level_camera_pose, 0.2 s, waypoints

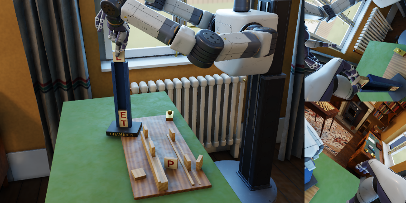R -167 198 1253, 0 100 0, -98 0 -21, 96, tips 15 -12 123, 21 106 124, 4 106 125, -13 107 122, -28 104 102. L -135 264 1097, -25 96 8, -20 3 -98, 7, tips 15 -35 124, 23 -57 126, 6 -57 125, -10 -42 56, -22 -42 51. Camera 607, -1 39 92, 100 3 0
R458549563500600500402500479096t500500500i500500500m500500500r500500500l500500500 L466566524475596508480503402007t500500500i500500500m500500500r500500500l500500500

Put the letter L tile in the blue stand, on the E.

L466569524475596508480503402000t501485495i498509497m500507497r500501501
